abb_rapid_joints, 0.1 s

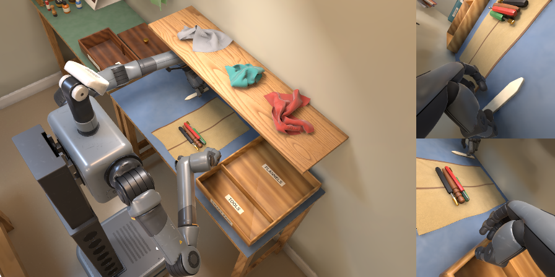R joints -3 56 -30 142 26 -67 30, 422 -160 938, 1 -1 -100, 89 46 0, 23, tips 17 27 124, 25 67 125, 6 67 125, -14 67 121. L joints 48 35 -29 51 87 -73 -94, 685 246 868, 25 -2 -97, 6 100 -1, 21, tips 17 -20 107, 26 -72 109, 6 -44 75, -13 -40 67. Torso joints 711. Base. Camera -111 -728 2259, 39 42 -82, 78 -62 5
T_ROB_R: MoveAbsJ [-3.5,56.1,-29.5,142.2,26.1,-66.6,30.4], vmax, fine, tool0;
T_ROB_R: g_MoveTo 23.3;
T_ROB_R: Set_thumb [16.6,27.0,123.6];
T_ROB_R: Set_index [25.3,66.8,125.1];
T_ROB_R: Set_middle [5.6,66.9,124.6];
T_ROB_R: Set_ring [-14.4,67.0,120.7];
T_ROB_L: MoveAbsJ [48.1,34.8,-29.0,51.1,86.6,-73.2,-94.2], vmax, fine, tool0;
T_ROB_L: g_MoveTo 20.9;
T_ROB_L: Set_thumb [17.4,-20.4,107.4];
T_ROB_L: Set_index [26.3,-71.8,108.9];
T_ROB_L: Set_middle [5.6,-43.7,75.1];
T_ROB_L: Set_ring [-13.1,-40.1,66.6];
Set_torso [711.4];
Set_base [0.0,0.0,0.0];

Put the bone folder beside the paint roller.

T_ROB_R: Set_thumb [16.6,26.7,123.6];
T_ROB_R: Set_index [25.1,67.2,125.0];
T_ROB_R: Set_middle [5.6,66.4,124.5];
T_ROB_R: Set_ring [-14.8,67.0,120.7];
T_ROB_L: MoveAbsJ [50.3,32.6,-28.4,44.4,87.9,-73.4,-98.9], vmax, fine, tool0;
T_ROB_L: g_MoveTo 21.3;
T_ROB_L: Set_thumb [17.5,-20.3,107.5];
T_ROB_L: Set_index [26.2,-72.1,108.5];
T_ROB_L: Set_middle [5.6,-44.3,74.6];
T_ROB_L: Set_ring [-13.1,-40.1,66.7];
